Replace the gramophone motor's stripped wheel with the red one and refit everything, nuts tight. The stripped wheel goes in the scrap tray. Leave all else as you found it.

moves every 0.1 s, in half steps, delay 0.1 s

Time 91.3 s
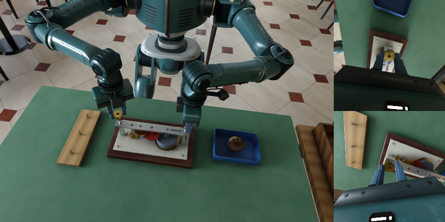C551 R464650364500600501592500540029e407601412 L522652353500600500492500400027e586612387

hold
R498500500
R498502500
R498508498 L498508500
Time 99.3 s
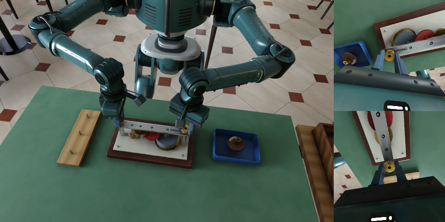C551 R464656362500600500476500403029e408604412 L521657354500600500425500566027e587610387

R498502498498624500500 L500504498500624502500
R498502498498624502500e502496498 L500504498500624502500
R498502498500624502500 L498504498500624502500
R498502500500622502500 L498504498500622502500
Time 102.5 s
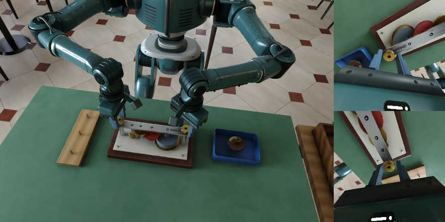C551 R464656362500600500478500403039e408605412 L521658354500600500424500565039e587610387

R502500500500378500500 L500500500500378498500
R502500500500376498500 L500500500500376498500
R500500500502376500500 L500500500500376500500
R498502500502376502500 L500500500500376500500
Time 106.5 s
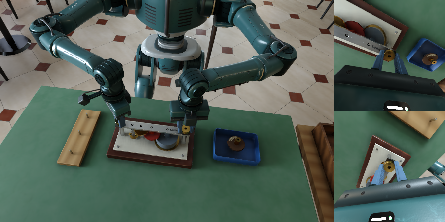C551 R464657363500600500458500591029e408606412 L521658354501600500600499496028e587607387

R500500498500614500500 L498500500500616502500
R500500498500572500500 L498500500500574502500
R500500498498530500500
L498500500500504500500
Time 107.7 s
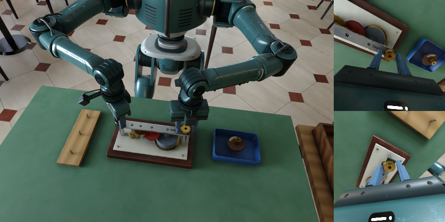C551 R464656362500600500438500578039e408606412 L521658354500600500598500520039e587607387

R500500500500376500500 L500500500500376500500
R500500500500376500500 L500500500500376500500e500500500
R500500500500378500500 L500500500500378500500
R500500500500376500500 L500500500500376500500
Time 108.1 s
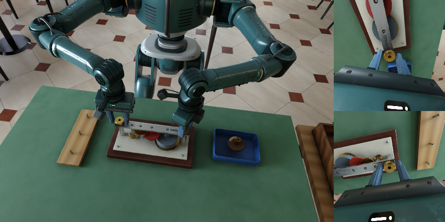C551 R464657362500600500400500500039e408605412 L521658354500600500546500589039e587608387

R500500500500376500500 L500500500500376500500
R500500500500378500500 L500500500500378500500
R500500500502378500500 L500500500500378500500
R500500500502378500500 L500500500500378500500
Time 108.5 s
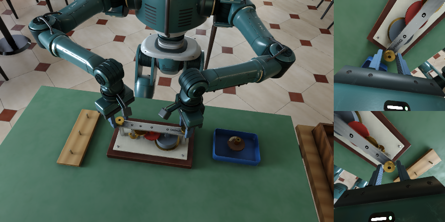C551 R464657362500600500437500423039e408605412 L521658354500600500460500592039e587609387

R500500500500376500500 L500500500500376500500
R500500500500376500500 L500500500500376500500
R498500500500378500500 L500500500500378500500
R500500500502376500500 L500500500500376500500
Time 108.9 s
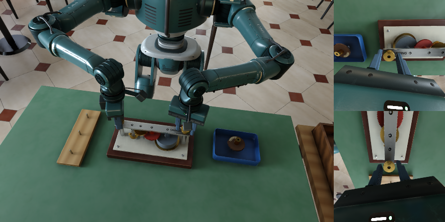C551 R464656362500600500521500402039e408604412 L520658354500600500404500527039e587611387

R500500500502376500500 L500500500502376500500
R500500500500378500500 L500500500502378500500
R500500500500378500500 L500500500500378500500
R500500500500376500500 L500500500500376498500
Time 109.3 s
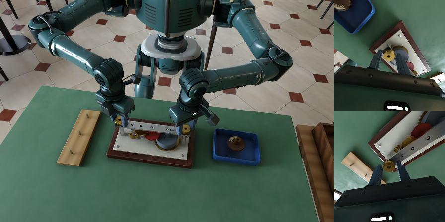C551 R464656362500600500589500455039e408604412 L521658354500600500419500441039e586613388

R500500500500376500500 L500500500500376498500
R500500500500386502500 L500500500500386500500
R500500500500428502500 L500500500500428500500
R500500500500470500500 L502500500500470500500
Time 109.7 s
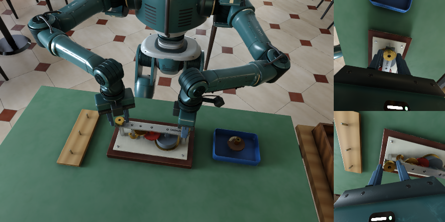C551 R464657362500600500593500536039e408604412 L520658354500600500489500401039e586615388

L500500500
hold
R500500500500502500461 L500500500502502500461
hold
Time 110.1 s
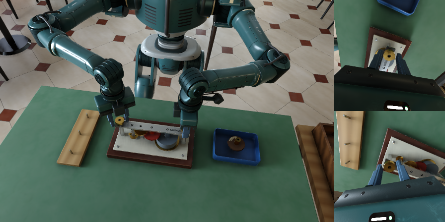C551 R464657362500600500591500541039e408604412 L521658354500600500495500400039e586615388

hold
hold
R500500500500508500500 L500500498498508500500
R500500500500550500500 L500500498498550500500
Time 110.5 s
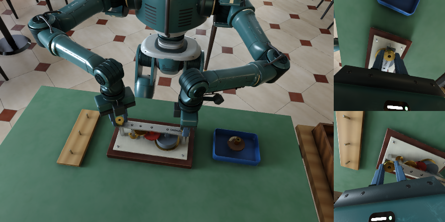C551 R464657362500600500591500541028e408604412 L521658354500600501494501400028e586615388

R500500500500594500500e500496500 L500500498498594500500
R500500500500618500500 L500500498498618502500
R500500500500622500500 L498500498500622502500
R500500500500624500500 L498500498498624502500
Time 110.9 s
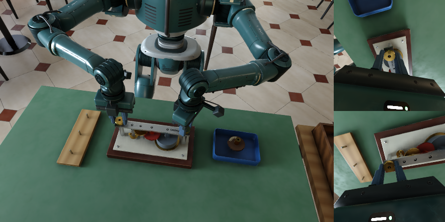C551 R464657362500600500597500475028e408603412 L521658354500600501433501425028e586614388

R500500500500622500500 L498500498498622502500
R500500500498624500500 L498500498498624502500
R500500500498624500500e502496498 L498500498498624502500
R500500500500622500500 L498500498500622502500
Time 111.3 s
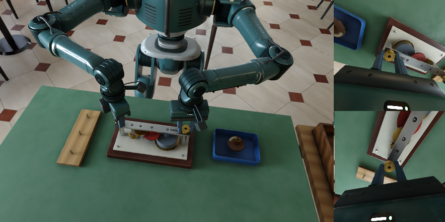C551 R464657362500600500541500409028e408604412 L521658354501600500400501505028e586612387

R500500500500624500500 L498500498500624502500
R500500498498622500500 L498500498500622502500
R500500498498622500500 L498500498500622502500
R500500498498624500500 L498500498500624502500
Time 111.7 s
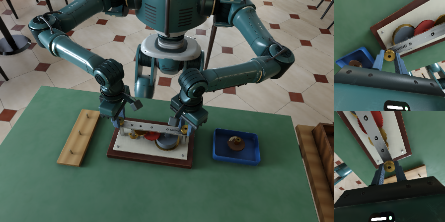C551 R464657363500600500455500411028e408604412 L521658354501600500441501581028e587610387

R500500498498624500500 L498500498500624502500
R500500498498624500500 L498500500500624502500
R500500500498622500500e500500500 L498500500502624502500
R500500500498624500500 L498500500502624502500
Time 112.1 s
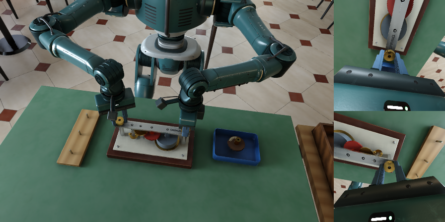C551 R464657362500600500402500479027e408605412 L521658354501600499526500596028e587609387

R500500498498622500500 L498500500500622502500
R500500498498622500500 L498500500500622500500
R500500498498624502500 L498500500500624500500
R500500498498624502500e502496498 L498500500500624502500
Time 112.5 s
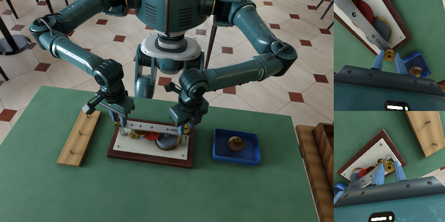C551 R464657362500600500422500563027e408606412 L521658354500600500592500540028e587607387

R500500498498624502500 L498500500500624502500
R500500500498624500500 L498500500500624500500
R500500498498614500500 L498500500500616500500
R500500498498574500500 L498500500500574502500
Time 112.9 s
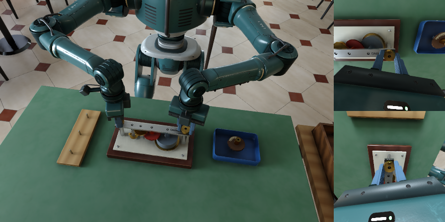C551 R464657363500600500500500600027e408606412 L521658354500600500589500454028e587607387

hold
hold
L498500500500500500500
R500500498500492500512 L498500500500492500510
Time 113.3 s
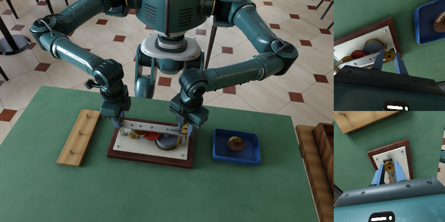C551 R464657363500600500522500597027e408607412 L521658354500600500577500436028e587606387

R500500498500450500500 L498500500500452500500
R500500498500404500500 L500500500500406500500
R500500500500382500500 L502500500500382500500
R500500502500378500500 L502500500502378500500
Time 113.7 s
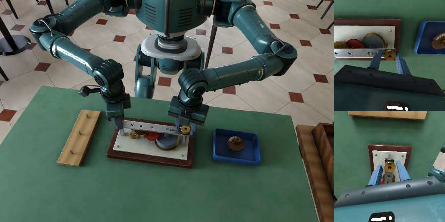C551 R464657362500600501477500597039e408606412 L520658354500600500597500476038e587607387

R500500502500378500500 L500502500502376500500
R500502500500376500500 L500502500500376500500
R500500500500376500500 L500500500500376500500
R500500500500378500500 L500500500500378500500
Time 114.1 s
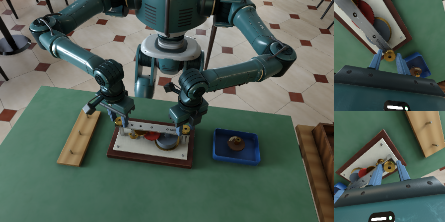C551 R464657362500600500410500543039e408606412 L521658354500600500580500561038e587608387

R500500500500378500500 L500500500500378500500
R500500500500376500500 L500500500500378500500e502496500
R500500500500378500500 L500500500500378500500
R500500500500378500500 L500500500500378500500
